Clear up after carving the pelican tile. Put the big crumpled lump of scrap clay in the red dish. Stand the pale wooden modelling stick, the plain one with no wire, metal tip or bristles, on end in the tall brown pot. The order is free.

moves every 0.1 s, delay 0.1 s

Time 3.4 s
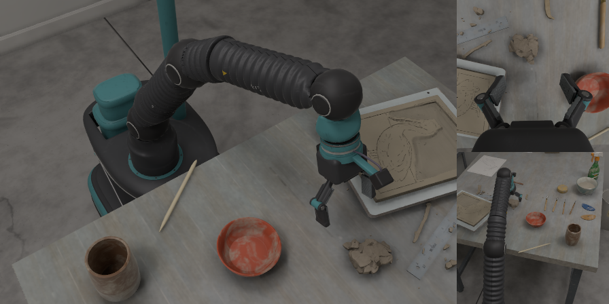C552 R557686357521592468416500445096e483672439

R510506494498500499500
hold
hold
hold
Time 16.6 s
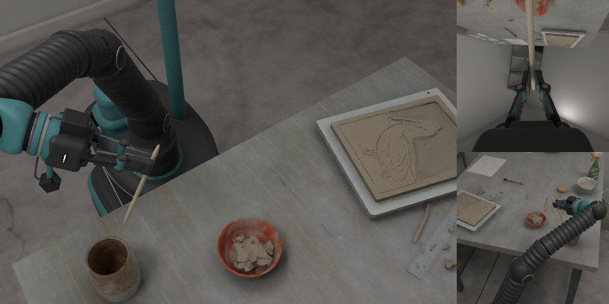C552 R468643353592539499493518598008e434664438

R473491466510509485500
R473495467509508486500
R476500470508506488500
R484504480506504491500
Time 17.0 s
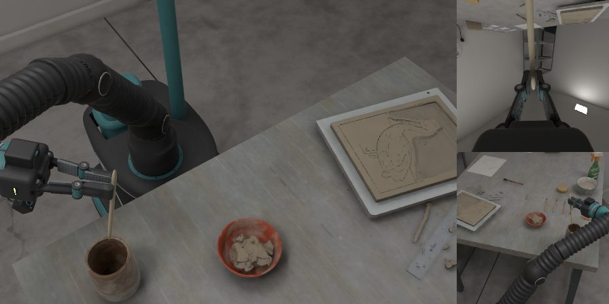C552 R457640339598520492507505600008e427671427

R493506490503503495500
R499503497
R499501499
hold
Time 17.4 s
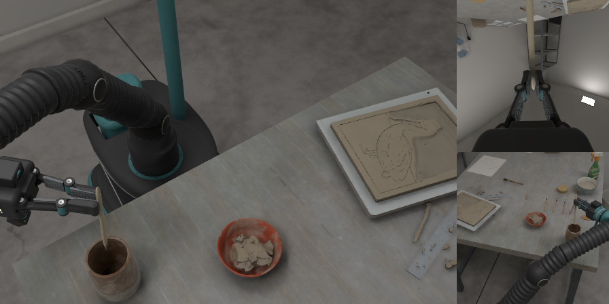C552 R454642335598514490511500599008e425673425

R500500500
R501501500
R501507500
R501514500
R502528500
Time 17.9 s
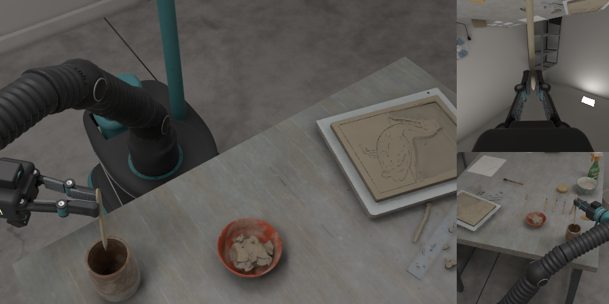C552 R454643335598514490511500599008e425672425

R504541500
R506546500
R506544500
R504536500
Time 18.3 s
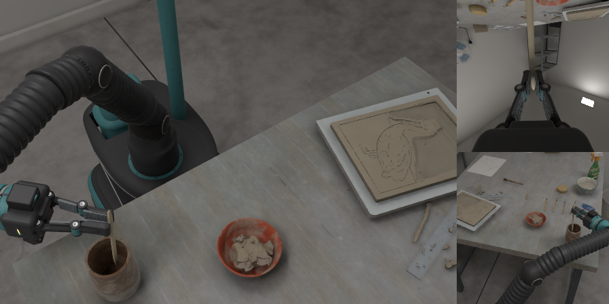C552 R455659335599513489511500599008e427668431

R501527500
R500517500
R500508500
R500503500
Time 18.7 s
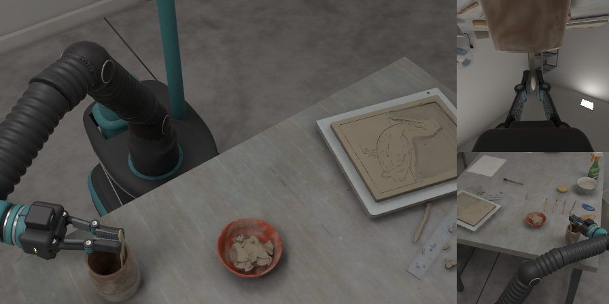C552 R456671335598514490511500599008e428668433

hold
hold
R500500500500500500528
hold
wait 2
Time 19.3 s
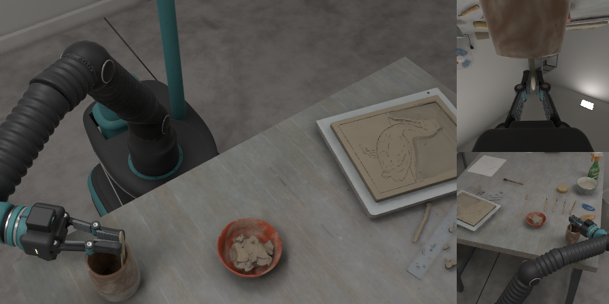C552 R456672335598514490511500599008e428668433

hold
hold
hold
hold
R497499500
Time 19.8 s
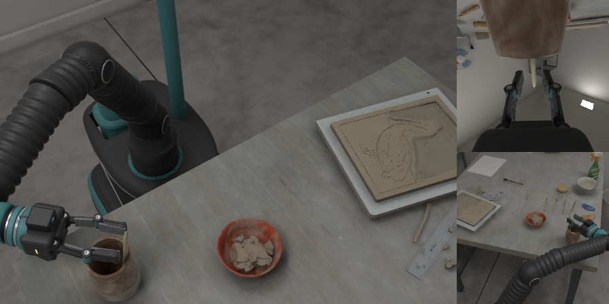C552 R456672335598514490511500599036e428668433

R493497501
R484492502500500500540
R474487503500500500540
R468485503500500500540
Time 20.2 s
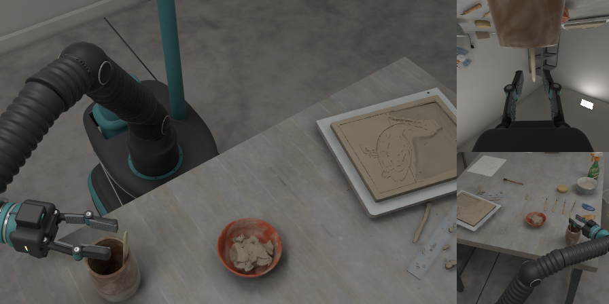C552 R451669335598514490511500599036e427668432

R468484503500500500540
R474487502500500500540
R484493501500499500540
R493496501500499500537
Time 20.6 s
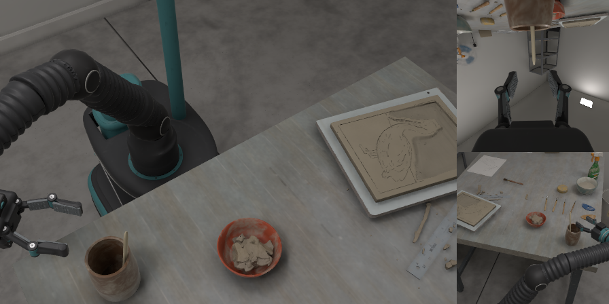C552 R439663336598515489511500599069e421671430

hold
hold
hold
hold
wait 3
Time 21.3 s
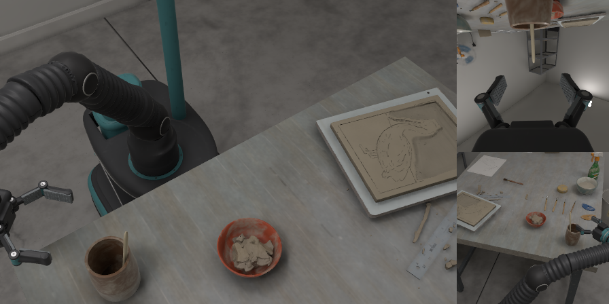C552 R438663337598515490510500599096e420671429

hold
hold
hold
hold
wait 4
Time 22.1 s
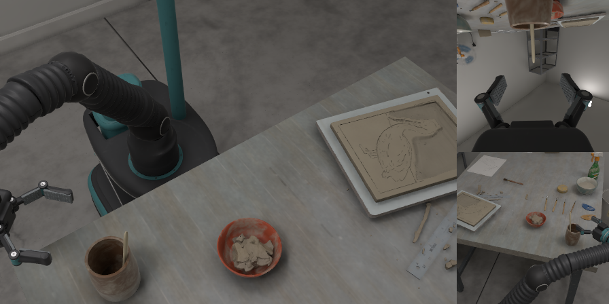C552 R438663337598515490510500599096e420671429

hold
hold
hold
hold
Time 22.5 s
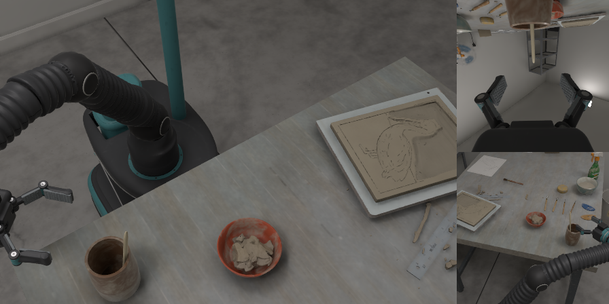C552 R438663337598515490510500599096e420671429

done
